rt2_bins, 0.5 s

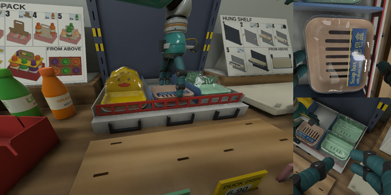R 434 -370 291, 46 32 -83, 57 -82 0, 23, tips 0 -20 145, 12 19 146, -12 20 146. L 482 -138 65, -10 1 -100, -100 -1 10, 107, tips 0 63 145, 12 -61 147, -12 -61 147. Base. Head -9 26. Camera 193 -14 174, 89 -14 -44, -15 -99 0

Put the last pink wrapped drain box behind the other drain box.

0 128 128 128 128 128 128 208 128 128 128 128 128 128 128 128 128 128 128 188 128 128 128 39 128 128 128 128 128 128 128 128 128 128 128 128 128 128
